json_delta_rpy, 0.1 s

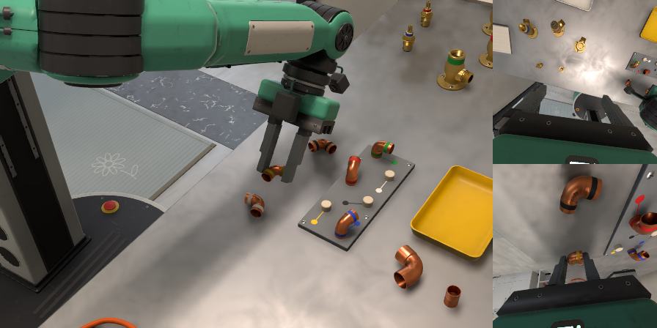R 558 5 32, -2 -59 -80, 100 -4 0, 31. L 602 374 245, 0 0 -100, 0 -100 0, 110. Camera 904 -583 688, -41 60 -69, 85 52 -5

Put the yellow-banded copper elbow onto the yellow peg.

{"right": {"position": {"x": 4.0, "y": -0.6, "z": 6.5}, "rotation": {"roll": 3.2, "pitch": -1.2, "yaw": -3.2}, "grip": 0.22}}
